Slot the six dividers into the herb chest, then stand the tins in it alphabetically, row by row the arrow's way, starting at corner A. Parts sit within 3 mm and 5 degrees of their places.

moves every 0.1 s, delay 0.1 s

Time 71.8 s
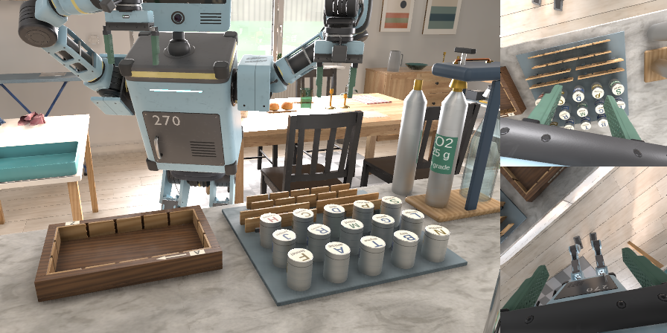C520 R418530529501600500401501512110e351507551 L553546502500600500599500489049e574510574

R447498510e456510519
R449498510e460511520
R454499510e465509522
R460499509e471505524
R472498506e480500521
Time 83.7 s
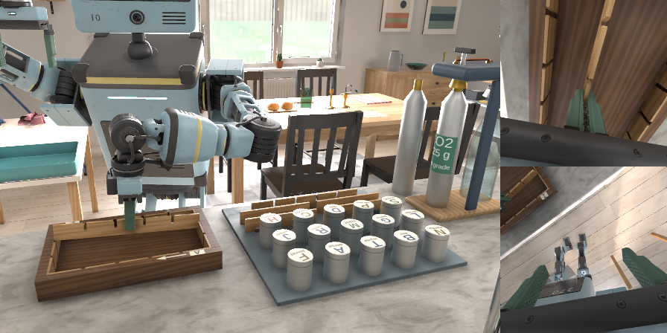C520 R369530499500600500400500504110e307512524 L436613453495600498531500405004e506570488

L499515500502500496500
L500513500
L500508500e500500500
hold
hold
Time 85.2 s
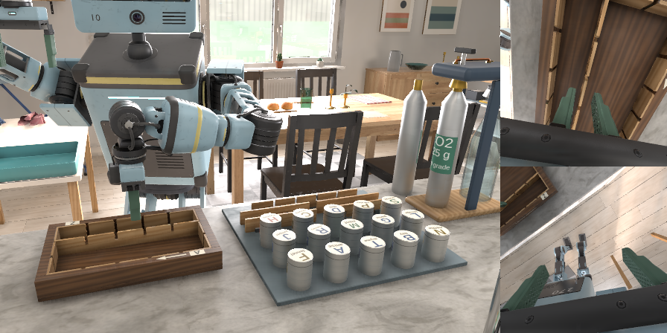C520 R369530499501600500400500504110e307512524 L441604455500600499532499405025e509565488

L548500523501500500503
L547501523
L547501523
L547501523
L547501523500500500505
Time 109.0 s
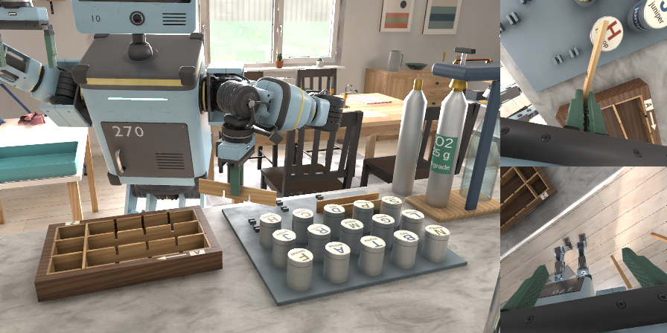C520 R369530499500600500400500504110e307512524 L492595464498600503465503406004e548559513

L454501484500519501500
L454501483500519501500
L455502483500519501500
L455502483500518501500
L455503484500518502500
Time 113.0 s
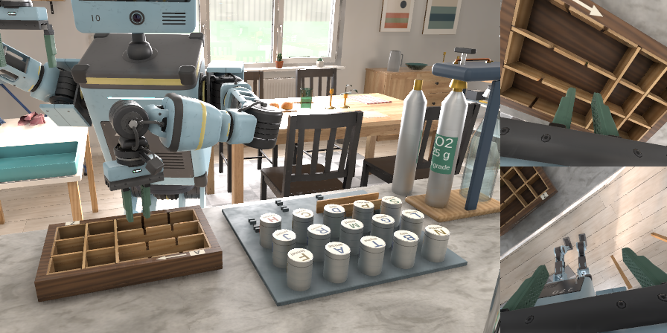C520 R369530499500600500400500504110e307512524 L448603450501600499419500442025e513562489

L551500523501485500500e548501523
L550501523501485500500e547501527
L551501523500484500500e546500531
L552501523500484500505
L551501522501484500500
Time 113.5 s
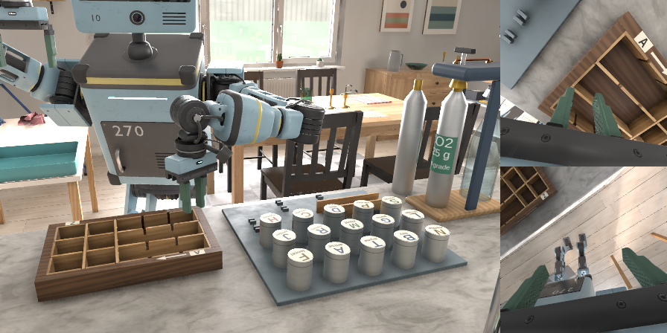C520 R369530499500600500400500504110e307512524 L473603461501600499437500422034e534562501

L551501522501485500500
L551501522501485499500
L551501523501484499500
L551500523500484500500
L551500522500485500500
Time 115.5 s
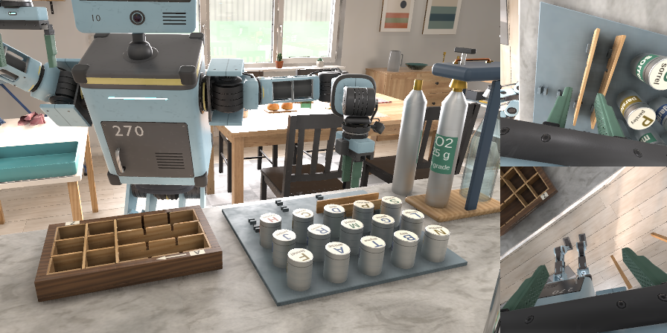C520 R369530499500600500400500504110e307512524 L568604501500600500532500405034e567552578

hold
L499509500
L499518500501500500500
L500526500
L500529499
L500525500
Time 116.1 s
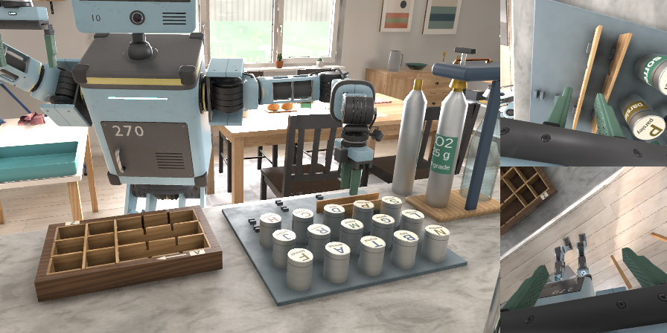C520 R369530499500600500400500504110e307512524 L568611501500600501532501405034e567552577

L500516500
L500508500
hold
hold
L500500501500500500466
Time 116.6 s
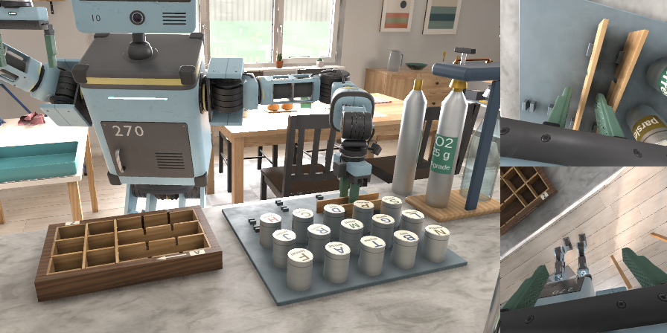C520 R369530499500600500400500504110e307512524 L568619501500600501532501405034e567552577

hold
hold
hold
hold
hold
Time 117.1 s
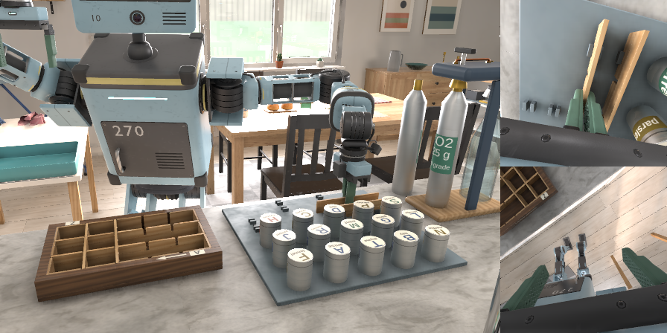C520 R369530499500600500400500504110e307512524 L568619501500600501532501405004e567552577

L500498500
L500492500
L500483499500501500500
L498469498500506500500e500503501
L494458497500511500500
L485458494501516501500
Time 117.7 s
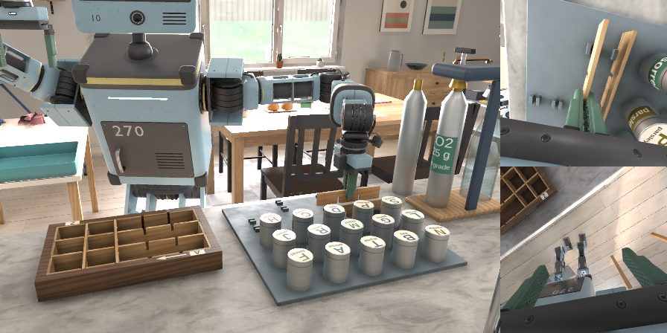C520 R369530499500600500400500504110e307512524 L568611501500600501528501404004e567553577

L476466490501518501500
L466478484501518501500
L458488480501517501500
L453496478500516501500
L452500478500516501500
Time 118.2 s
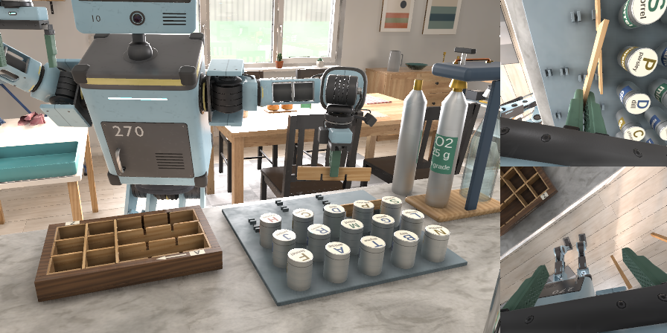C520 R369530499500600500400500504110e307512524 L553595494499600502497502400004e568554567

L451501478500516501500
L451501478500515501500
L452501478500515501500e491504456
L452502478501516501500e488504455
L452501478500516501500e485504455
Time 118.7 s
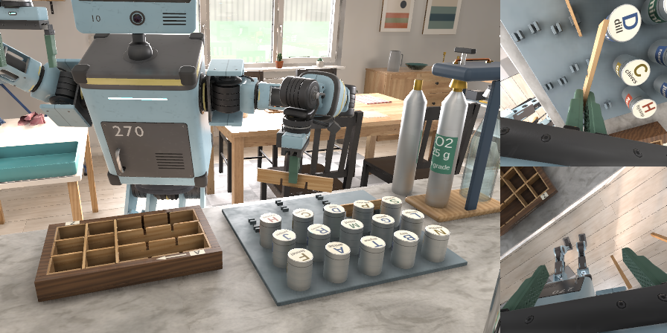C520 R369530499500600500400500504110e307512524 L526595483499600503468502405004e565558546

L451502479500515501500e481505454
L451500478500515502500e478504455
L452500478501515502500e475503456
L452501478500516501500
L452501478500516501500
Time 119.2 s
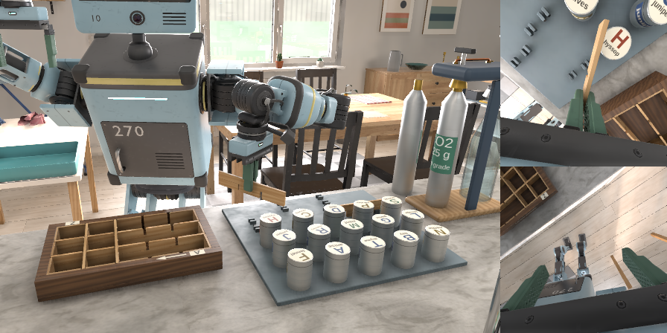C520 R369530499500600500400500504110e307512524 L499596471498600505441503419004e554560521

L452500478500515501500
L452501478500515501500e465492465
L452503479500516501500e463489468
L452504479500516501500e460495470
L452508478500516501500e459501473
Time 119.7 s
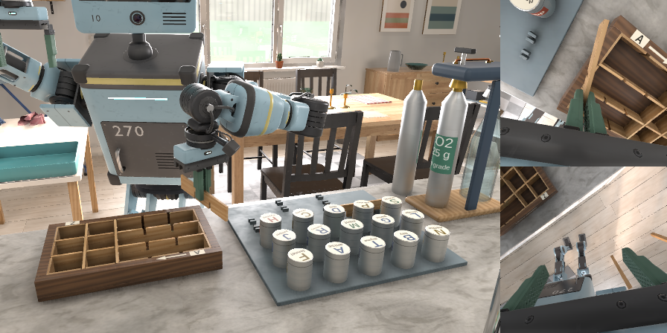C520 R369530499500600500400500504110e307512524 L470597458499600506418503443004e530558497

L453510479500515502500
L459511481500513501500
L466512485499511501500
L476510490499508501500
L486506494500505501500
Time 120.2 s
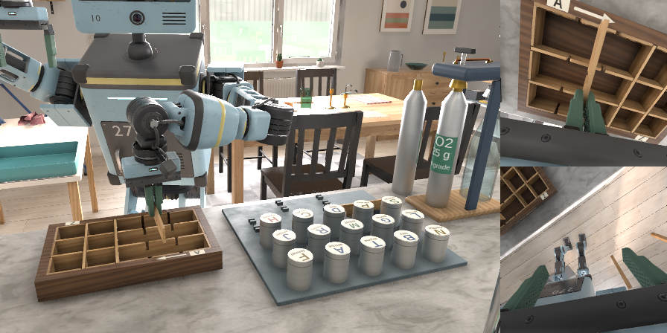C520 R369530499500600500400500504110e307512524 L448602449499600507406501465004e510560488

L494502497
L499501499500501500500
hold
hold
L499505501
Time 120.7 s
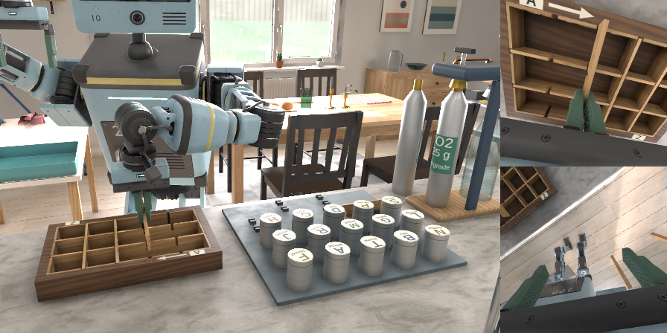C520 R369530499500600500400500504110e307512524 L445603448499600507405501468004e508561488

L499511502
L500513501
L501512500
L500509499
L500505498
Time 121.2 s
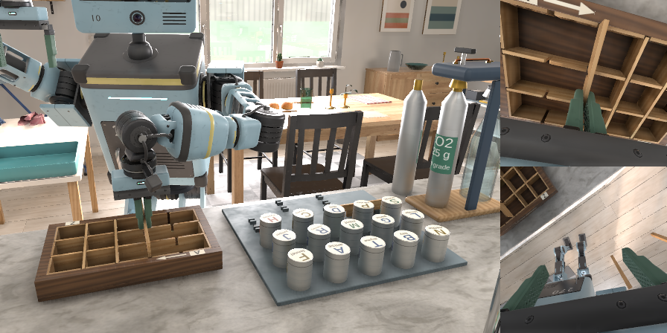C520 R369530499500600500400500504110e307512524 L445609448499600507405501468004e509564488

L500506498499500500500
L501510499498500500500
L501514500496500499500
L500516501494500498500e504503502
L500516501495500498500
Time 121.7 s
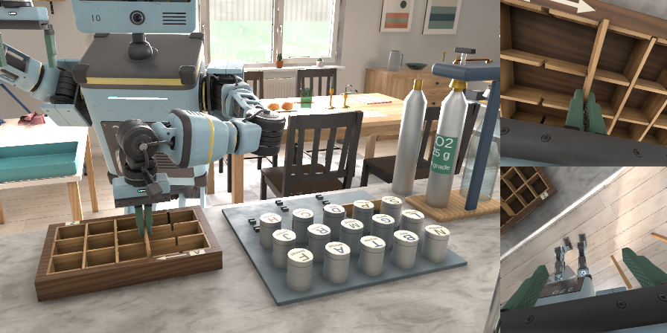C520 R369530499500600500400500504110e307512524 L445614448500600502405501468004e510566489

L500513501
L500508501
hold
hold
L500501500500500500516
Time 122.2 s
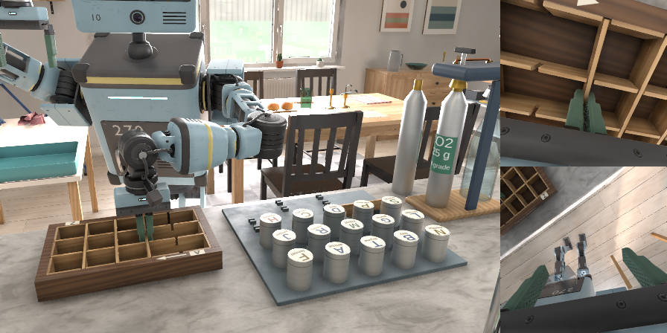C520 R369530499500600500400500504110e307512524 L445618448501600499405501468004e510567489

L500500499
hold
hold
L500495500
L500487500
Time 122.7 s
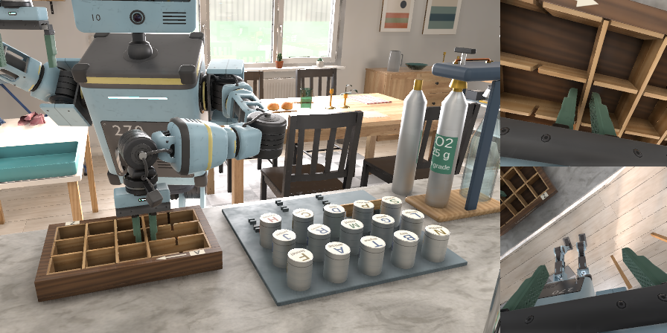C520 R369530499500600500400500504110e307512524 L445618448501600499405501468020e510567489

L502476501500496500500
L507465503500489500503
L518466507500485500505
L533479512500483500500
L545492516501482500500e541495519
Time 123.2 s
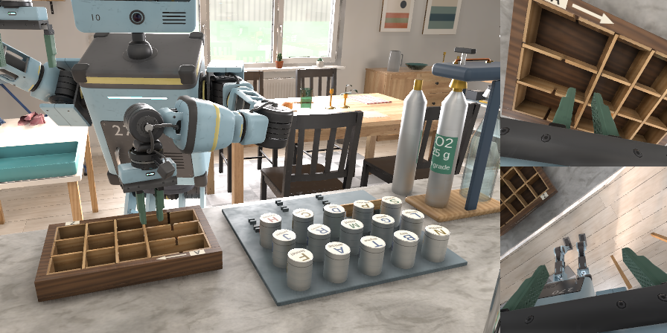C520 R369530499501600500400500504110e307512524 L453604451501600499414500450025e518561491

L550497518501482500500
L552499518500483500505
L552501519500483500500
L552501519501483500500
L551501519501483500500
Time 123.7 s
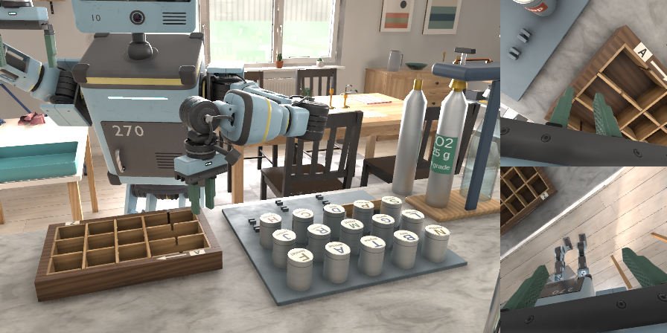C520 R369530499500600500400500504110e307512524 L478603460501600499432500426030e537561503

L551501518500483500505e534496538
L552501518500483499500
L552500519501483499500
L551500519501483500500
L551501518500483500500
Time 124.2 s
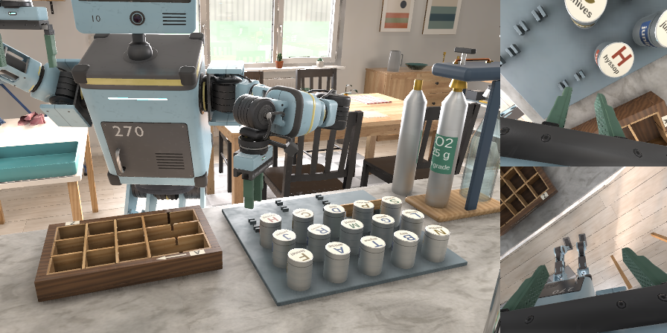C520 R369530499500600500400500504110e307512524 L510603470500600500463500407035e558560529

L552501518500483500500
L552500519500483500500
L551500518500483500500
L551501518500483499500
L551501518500483499500
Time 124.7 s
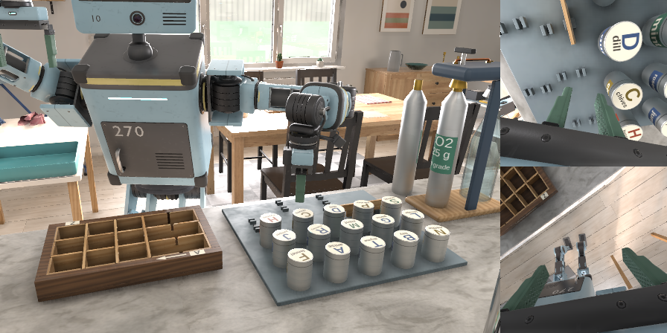C520 R369530499500600500400500504110e307512524 L538604480500600500494500400035e566558551

L551500519500483500500
L552500519500483500500
L549500517500484500500
L543501515501485500500
L533501512501489500500
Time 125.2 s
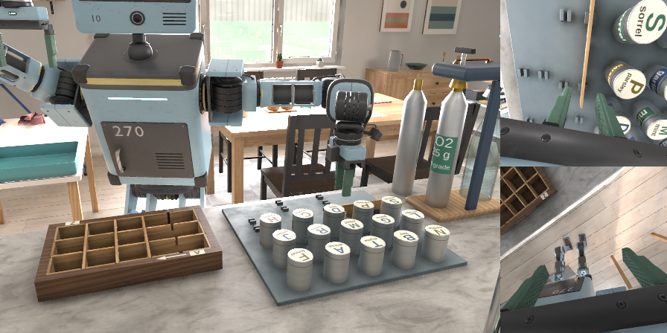C520 R369530499500600500400500504110e307512524 L563604489500600500523500403035e568555564

L522500508500493499500
L512500505500496499500
L504500502
hold
L500500499
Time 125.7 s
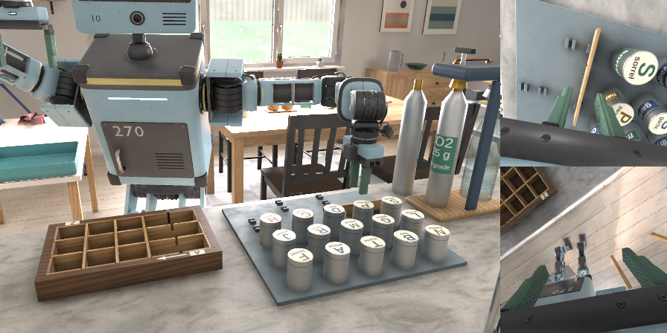C520 R369530499500600500400500504110e307512524 L571604492500600501532500405035e568554568

hold
L500504500
L500512500
L500521499499500500500
L500528499
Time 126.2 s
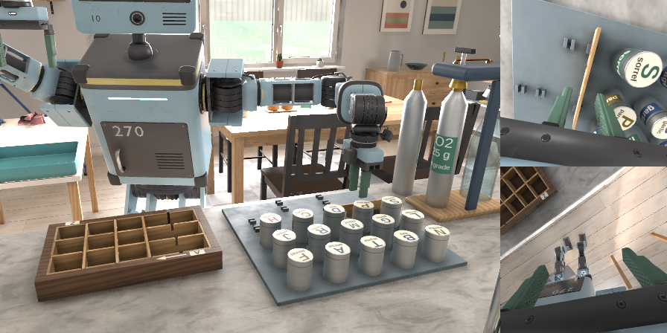C520 R369530499500600500400500504110e307512524 L571609491500600500532500405035e568554568

L500528500
L500521500
L500512500
hold
hold
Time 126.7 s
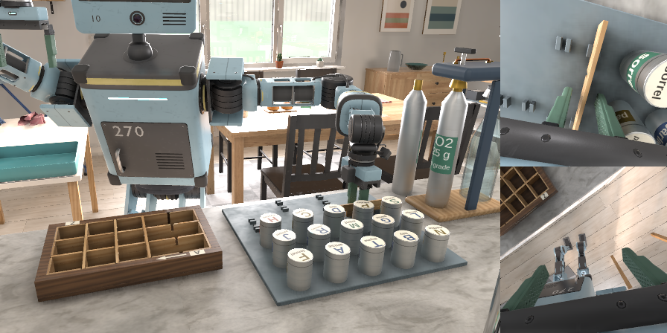C520 R369530499500600500400500504110e307512524 L571619491500600500532500405035e568555568

L500500500500500500465
hold
hold
hold
hold
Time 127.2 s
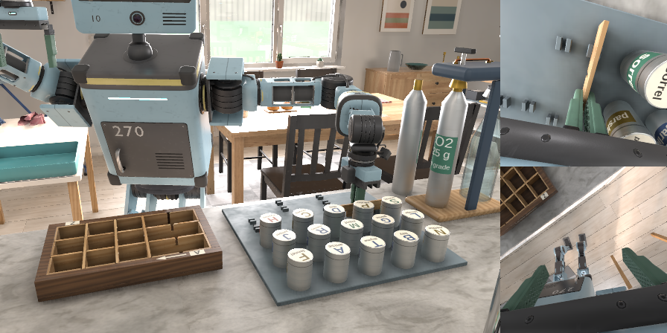C520 R369530499500600500400500504110e307512524 L571619491500600500532500405005e568555568

hold
L500499500
L500492500e501503501
L499483500500501500500e500502501
L498470499500506500500e501502500
L495461498501512501500e500501497
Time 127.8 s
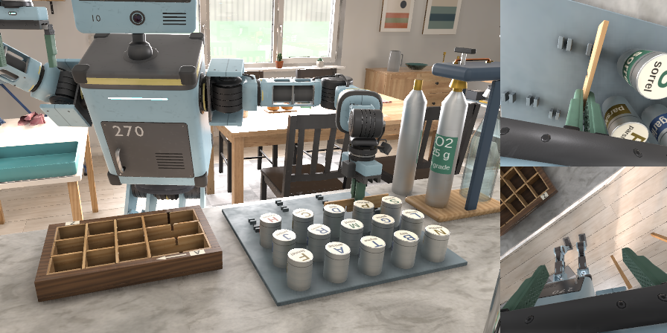C520 R369530499500600500400500504110e307512524 L571614491500600500530500405004e568555568

L488461496501516501500e499499492
L480467493501518501500
L470477489501519501500
L462486486500518501500
L456494484500517500500
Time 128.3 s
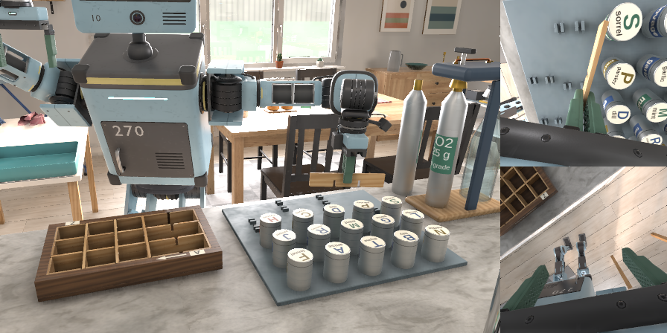C520 R369530499500600500400500504110e307512524 L560596488499600501499501400004e568555563

L452499482501517501500
L451501482501517501500
L451501482500517501500
L451501482500517501500
L450501482501517501500e490501463
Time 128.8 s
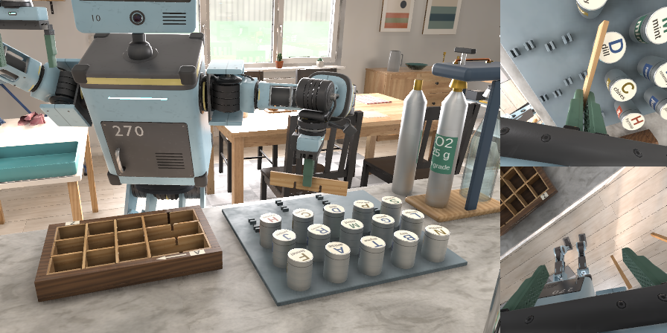C520 R369530499500600500400500504110e307512524 L534596478498600502467502406004e566557548

L450501482501517501500
L451500482500518501500
L451501482500518502500
L451501482500517502500
L450501482500517501500
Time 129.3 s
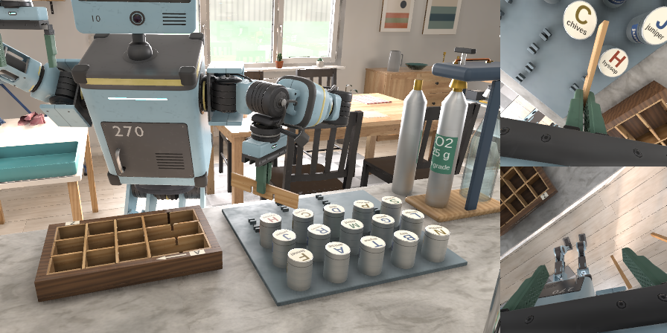C520 R369530499500600500400500504110e307512524 L504596468498600504435502424004e555559522

L451501482500517501500
L451503482500517501500
L451504482500517501500e467500465
L451507482500517501500e464500467
L453510482500517501500e464502471
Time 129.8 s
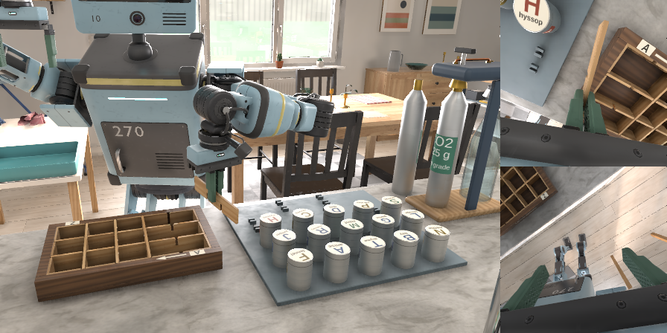C520 R369530499500600500400500504110e307512524 L480597459498600506416501446004e541560506

L458513485500515501500
L466512488500513501500
L476508491500509501500
L486505495500505500500
L494503498500502500500
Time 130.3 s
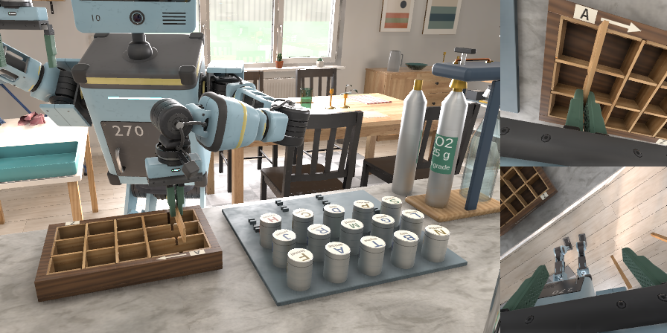C520 R369530499500600500400500504110e307512524 L461603453499600507406501467004e524562494

hold
hold
hold
hold
L500506501
L500511501
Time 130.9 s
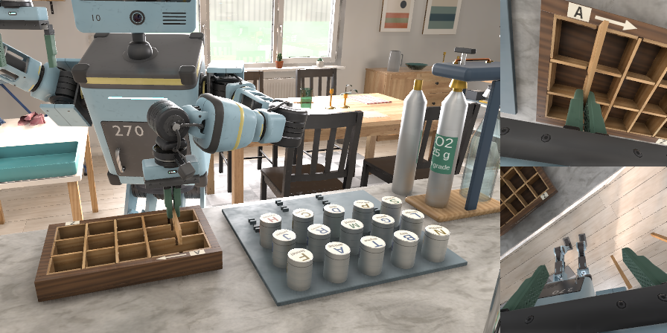C520 R369530499500600500400500504110e307512524 L460604453499600507405501468004e522562493

L500513501
L500512500
L500509499
L501505498
L500506498
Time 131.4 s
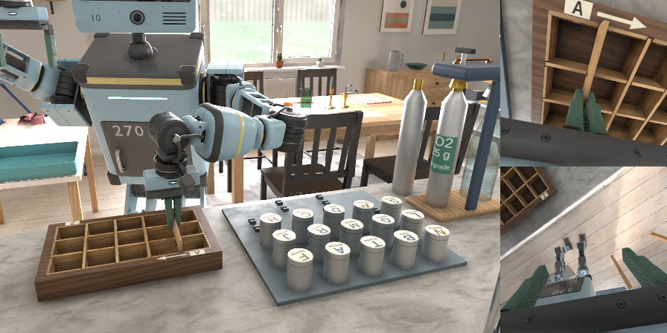C520 R369530499500600500400500504110e307512524 L460610453499600507405501468004e523565494

L500510499498500500500
L500514500496500499500
L500515501494500498500
L500516501495500498500
L500513501
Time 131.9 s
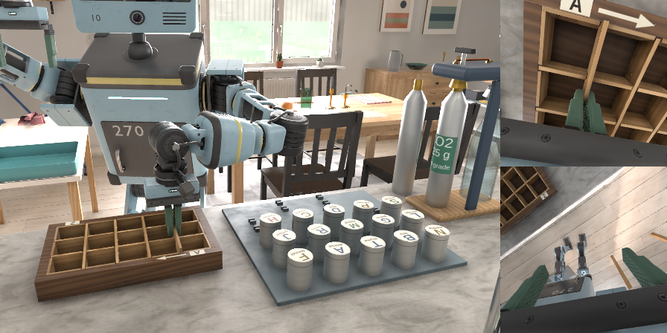C520 R369530499500600500400500504110e307512524 L460617453501600500405501468004e524568495

L500508500500500500500
hold
hold
hold
L500501500500500500516
L500499500
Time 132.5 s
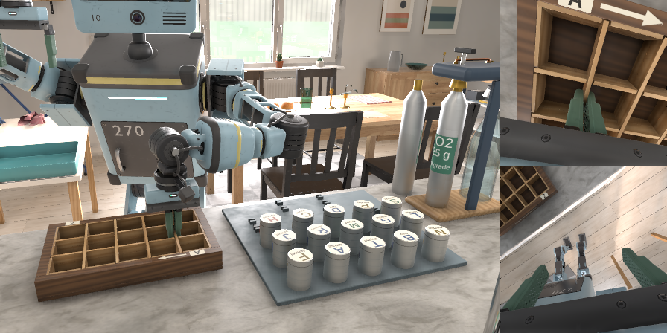C520 R369530499500600500400500504110e307512524 L460618453501600499405501468010e524569495

L500493500
L501483500500499500510e501489499
L504471500500495500500e503483499
L510462500500491500512e506481501
L525468499500488500500e515486508
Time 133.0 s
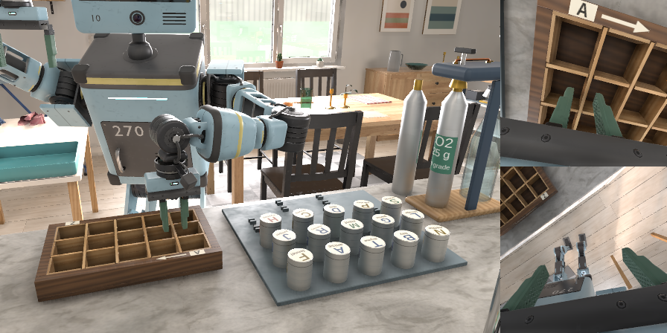C520 R369530499500600500400500504110e307512524 L462607453501600499408501461043e525563495

L540480499500486500510e525491516
L550492499501486500500e530495521
L552496498501487500511
L551497498500488500500
L550496498500488500504
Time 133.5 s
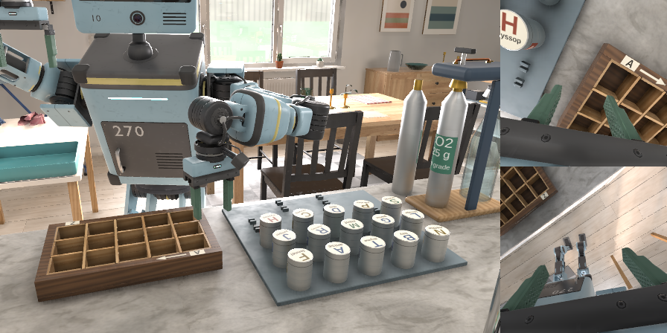C520 R369530499500600500400500504110e307512524 L485601452501600500419500441064e537560503

L551497498500487500500
L551497499500487500500
L551497499500488500500
L551497498500488500500e515495519
L551497498500488500500e513495518
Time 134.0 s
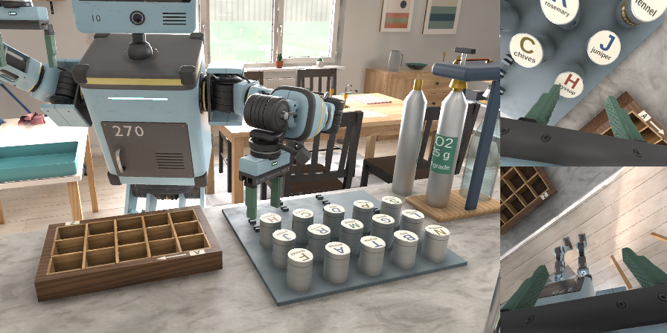C520 R369530499500600500400500504110e307512524 L515599450500600500437500423068e551559517

L549497498500488500500e510496514
L544498499500489499500
L537498499500491499500
L526497499500494500500
L515499499500496500500
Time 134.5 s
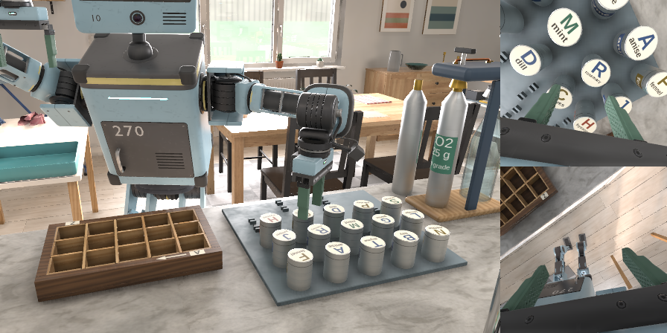C520 R369530499500600500400500504110e307512524 L536598449500600500451500413068e555558522

L507500499
L502500500
hold
hold
B501501500
B509503500
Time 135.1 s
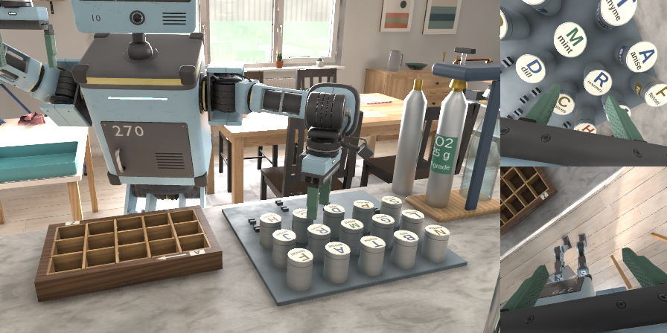C520 R369530499500600500400500504110e307512524 L539598449500600500453500412068e555558523

B523508499
B537513499
B545515499
B544515499
B535512499
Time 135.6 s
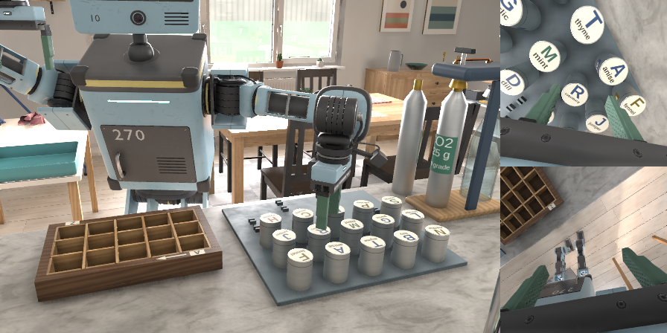C520 R374530481500600501400500504110e312512506 L544598432500600500453500412068e561558504

B520507500
hold
hold
hold
hold
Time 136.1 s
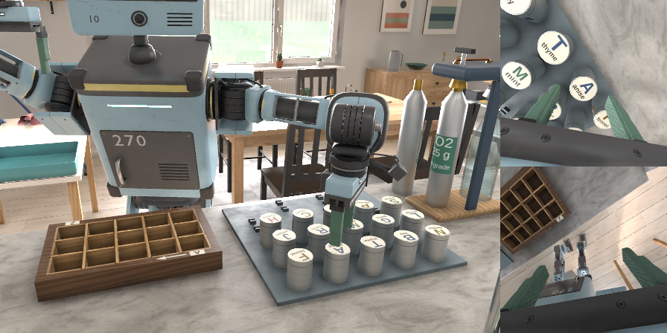C520 R376530475500600500400500504110e314512501 L545597425500600500453500412068e562558499

hold
hold
hold
hold
L499508500
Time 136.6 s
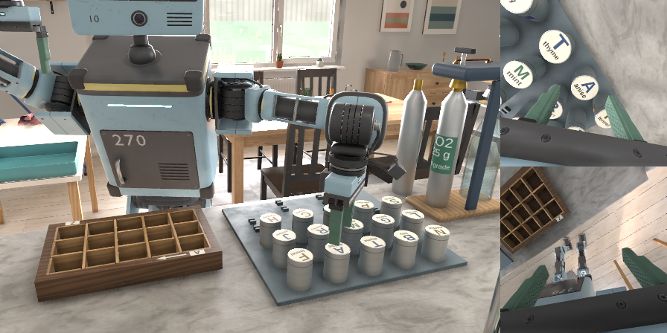C520 R376530475500600500400500504110e314512501 L546598425500600500453500412068e562558499

L499517499
L499524499500499500500
L499527499
L499523500
L500515500
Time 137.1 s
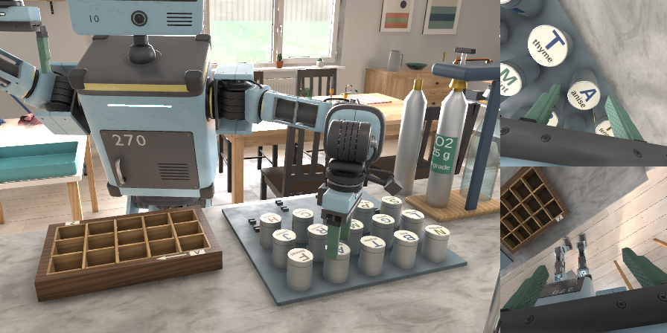C520 R376530475500600500400500504110e314512501 L545609425500600500454500411068e563562499

L500507500
hold
hold
L500500500500500500470
hold
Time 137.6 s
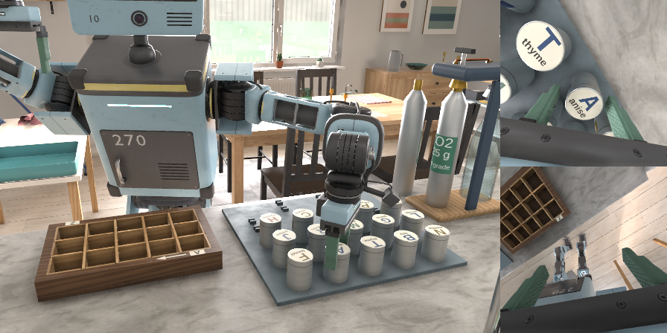C520 R376530475500600500400500504110e314512501 L545611425500600500454500411064e563563499

hold
hold
L500499500
L500493500
L499484500
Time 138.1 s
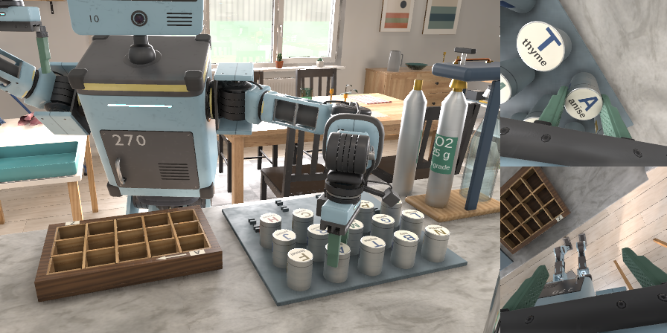C520 R376530475500600500400500504110e314512501 L545611425500600500454500411047e563563499

L498470500
L494460501
L483459504
L470466506e496488494
L459479508e495491492
